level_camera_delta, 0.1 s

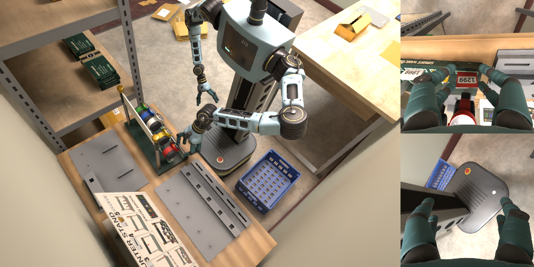R 169 1318 1067, 34 79 -51, -89 45 11, 112, tips 19 -66 131, 19 66 131, -19 66 131, -19 -66 131. L 23 978 527, -34 92 -18, 58 6 -81, 39, tips 19 28 131, 19 -27 131, -19 -28 131, -19 28 132. Base. Camera 1880, 8 85 52, 100 -9 0

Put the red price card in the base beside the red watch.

R500500500500500500500t500500500i500500500m500500500r500500500 L498503501494500496501t500500500i500500499m500507499r500492499 B500500500
